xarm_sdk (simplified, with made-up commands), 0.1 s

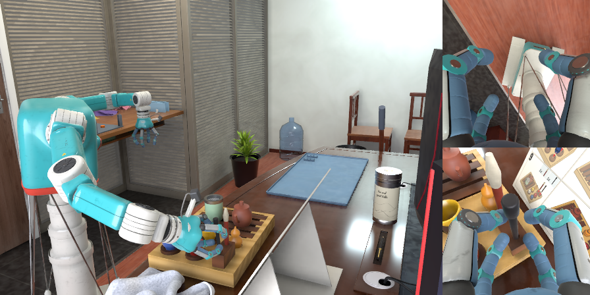R 313 -806 114, 87 17 -47, -20 -74 -64, 28, tips 0 -21 123, 21 0 123, 0 21 123, -21 0 123. L 403 223 108, 0 1 -100, 86 -51 0, 68, tips 0 41 123, 41 0 123, 0 -41 123, -41 0 123. Base. Camera -12 -1563 564, 40 88 -26, 91 -42 -3
right.set_servo_cartesian([312.7, -806.3, 114.2, -126.5, -37.7, -54.7])
right.set_gripper_position(191)
right.move_thumb(0.0, -21.0, 122.9)
right.move_index(20.9, 0.0, 122.6)
right.move_middle(0.0, 20.7, 122.8)
right.move_ring(-21.0, 0.0, 122.8)
left.set_servo_cartesian([402.9, 222.7, 108.1, -179.8, -0.5, 59.1])
left.set_gripper_position(458)
left.move_thumb(0.0, 40.7, 122.5)
left.move_index(40.6, 0.0, 122.8)
left.move_middle(0.0, -40.7, 122.5)
left.move_ring(-40.9, 0.0, 122.8)
base.move(0.0, 0.0, 0.0)

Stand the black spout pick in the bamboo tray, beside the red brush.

right.set_servo_cartesian([297.6, -809.1, 135.4, -126.7, -37.8, -54.6])
right.set_gripper_position(190)
right.move_thumb(0.0, -20.7, 122.9)
right.move_index(20.2, 0.0, 122.6)
right.move_middle(0.0, 20.9, 122.7)
right.move_ring(-20.3, 0.0, 122.8)
left.set_servo_cartesian([402.7, 222.8, 108.2, -179.8, -0.5, 59.1])
left.set_gripper_position(460)
left.move_thumb(0.0, 40.9, 122.6)
left.move_index(41.0, 0.0, 122.9)
left.move_middle(0.0, -41.0, 122.6)
left.move_ring(-40.7, 0.0, 122.9)
base.move(-0.2, 0.0, 0.0)
